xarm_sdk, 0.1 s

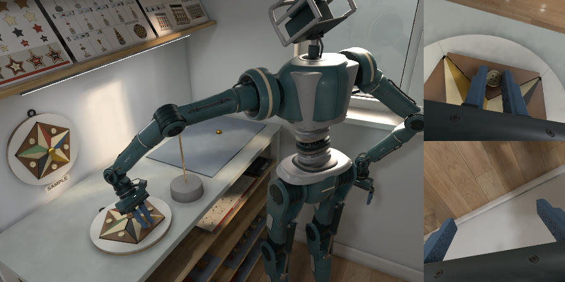R 39 -333 635, 0 2 -100, 95 33 1, 110. L 42 673 905, -45 -30 -84, -57 82 2, 21. Base. Camera -879 750 1700, 82 -31 -48, -39 -92 -8
right.set_servo_cartesian([38.6, -333.4, 635.1, 179.5, -0.9, 109.0])
right.set_gripper_position(850)
left.set_servo_cartesian([41.8, 672.9, 904.7, 178.7, -32.6, -144.4])
left.set_gripper_position(158)
base.move(0.0, 0.0, 0.0)

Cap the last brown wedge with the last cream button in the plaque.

left.set_servo_cartesian([45.3, 675.0, 905.0, 179.1, -33.0, -144.6])
left.set_gripper_position(0)
